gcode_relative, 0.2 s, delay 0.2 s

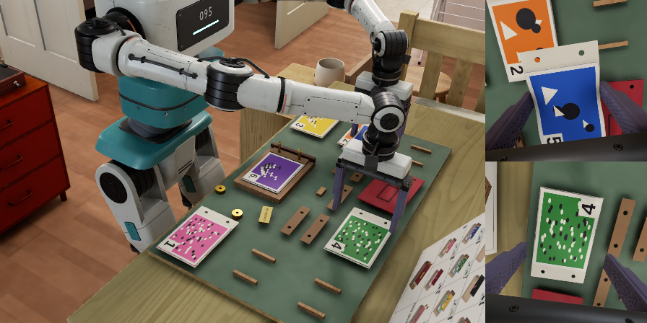R 622 -82 75, -1 1 -100, -100 -2 1, 119. L 535 195 90, 1 0 -100, 100 -1 1, 102. Base. Camera 863 -970 844, -43 69 -58, 84 54 1

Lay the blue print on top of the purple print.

T1 G91 G1 X0.1 Y-0.1 Z-2.2
T2 G91 G1 X-31.0 Y-35.5 Z-0.2 A0.0 B0.0 C0.0 S101.1
